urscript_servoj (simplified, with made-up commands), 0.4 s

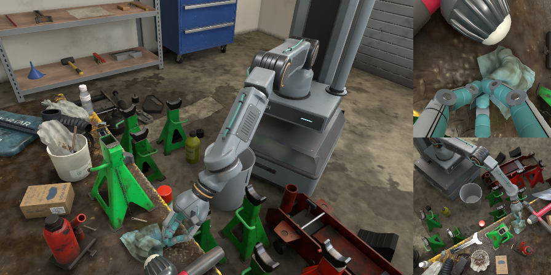R joints -4 75 50 -52 26 128, 878 -13 308, 61 -23 -75, -12 -97 20, 0, tips 0 -6 148, 7 2 149, -8 5 149. Torso joints 21. Camera 1205 296 980, -68 -43 -60, -56 83 4
servoj([-0.0681, 1.3145, 0.8736, -0.9100, 0.4556, 2.2272])
rq_move(255)
set_thumb([0.000, -0.006, 0.148])
set_index([0.007, 0.002, 0.149])
set_middle([-0.008, 0.005, 0.149])
set_torso([0.021])

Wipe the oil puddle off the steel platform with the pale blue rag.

servoj([-0.0559, 1.2417, 1.0146, -0.8725, 0.4202, 2.2203])
rq_move(253)
set_thumb([0.000, 0.005, 0.142])
set_index([-0.008, -0.005, 0.140])
set_middle([0.009, -0.005, 0.139])
